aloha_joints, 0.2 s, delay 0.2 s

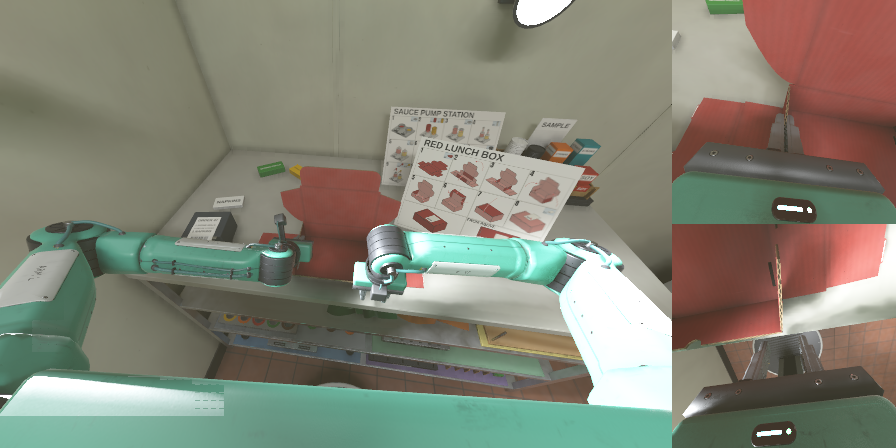R joints 64 32 -83 129 -113 98 -82, 388 -77 53, 3 0 -100, -7 -100 0, 42. L joints 68 43 -101 126 6 -79 95, 560 138 54, 82 -5 -58, -7 -100 0, 2. Torso joints 688. Base. Head 3 47. Camera 133 5 598, 67 4 -74, 5 -100 0
[1.190, 0.754, -1.756, 2.202, 0.098, -1.374, 1.652, 0.02, 1.123, 0.559, -1.451, 2.247, -1.975, 1.707, -1.434, 0.38, 0.688, 0.000, 0.000, 0.000, 0.054, 0.826]

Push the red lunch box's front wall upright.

[1.187, 0.749, -1.776, 2.191, 0.045, -1.376, 1.677, 0.00, 1.146, 0.472, -1.443, 2.131, -1.961, 1.702, -1.464, 0.38, 0.687, 0.000, 0.000, 0.000, 0.054, 0.826]
